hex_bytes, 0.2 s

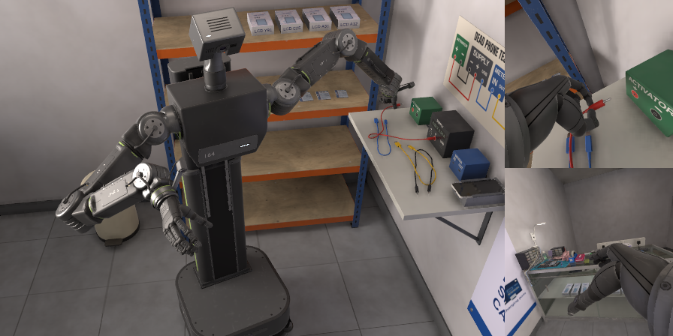R -138 730 721, 79 52 -31, -17 -30 -94, 81, tips 13 -10 103, 18 89 104, 3 90 105, -11 90 102, -24 88 86. L 553 971 1673, 33 94 3, 10 0 -100, 1, tips 15 -28 91, 19 -46 93, 5 -38 53, -9 -36 47, -19 -35 42. Base. Camera 1026, -2 60 80, 100 4 0

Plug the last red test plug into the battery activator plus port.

800800800800800800000800800800800800800800800800800800800800800800800800800800800800FF1800800800800800800800800800800800800800800800800800800
